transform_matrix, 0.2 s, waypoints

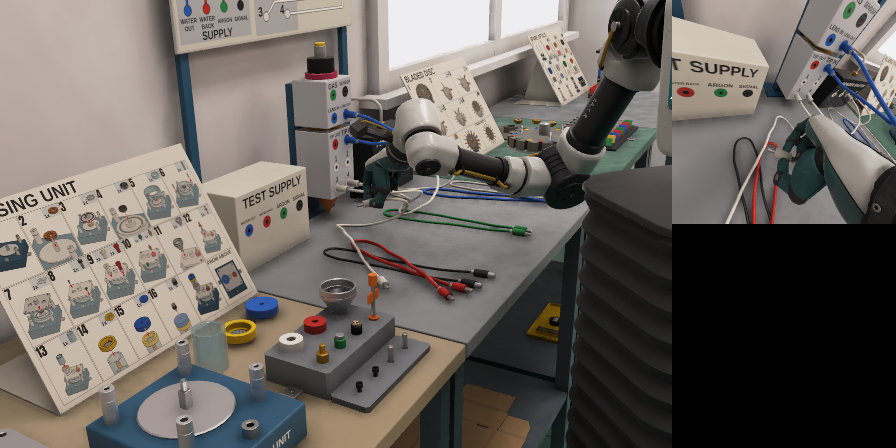R 403 -462 100, 22 -3 -98, 4 -100 4, 1, tips 18 35 106, 18 58 108, 7 45 62, -10 42 56, -22 41 51. Base. Camera 731 824 548, -18 -92 -34, -98 21 -4
matrix: 0.975 0.043 0.217 0.403 0.050 -0.998 -0.025 -0.462 0.215 0.036 -0.976 0.100; gripper: 0.001; thumb: 0.018 0.035 0.106; index: 0.018 0.058 0.108; middle: 0.007 0.045 0.062; ring: -0.010 0.042 0.056; little: -0.022 0.041 0.051
base: 0.000 0.000 0.000

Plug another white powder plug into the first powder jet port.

matrix: 0.897 -0.414 0.156 0.379 -0.349 -0.879 -0.326 -0.547 0.272 0.238 -0.932 0.108; gripper: 0.000; thumb: 0.021 0.056 0.092; index: 0.024 0.037 0.093; middle: 0.007 0.044 0.063; ring: -0.011 0.042 0.056; little: -0.021 0.041 0.051
base: 0.001 0.000 0.000
